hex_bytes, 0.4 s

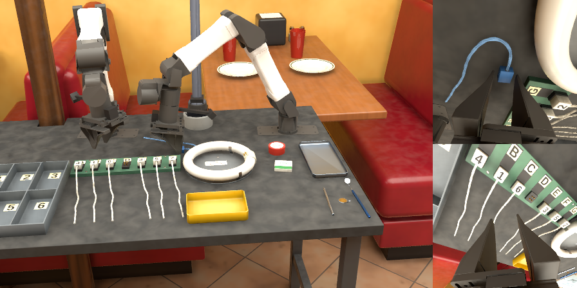R -339 614 1245, 10 100 -3, 62 -3 79, 38. L -134 713 1394, -16 99 -1, 7 0 -100, 34. Camera 730, -1 45 89, 100 3 0

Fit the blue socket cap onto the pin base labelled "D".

7CA83B8037FB7FC7B37E48228734CF7BC76079C8B0
